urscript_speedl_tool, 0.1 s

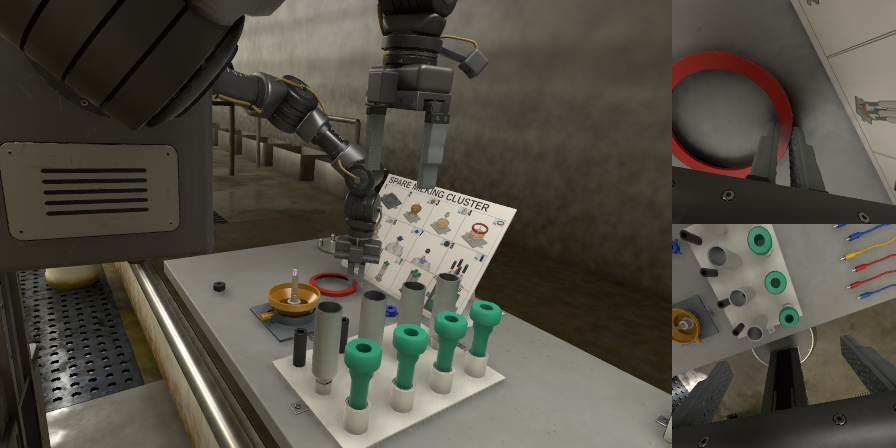R 83 80 532, 0 100 0, 44 0 -90, 110. L 82 453 993, 0 100 0, 98 0 -19, 12. Base. Camera 460, 2 29 96, 100 -7 0

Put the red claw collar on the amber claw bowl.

speedl(in_tool([0.000, 0.000, 0.000, 0.00, 0.00, 0.00]), a=5) # right
rq_move(0) # right
speedl(in_tool([-0.008, -0.003, -0.120, 0.00, 0.00, -0.09]), a=5) # left
rq_move(255) # left
set_base([0.000, 0.000, 0.00])
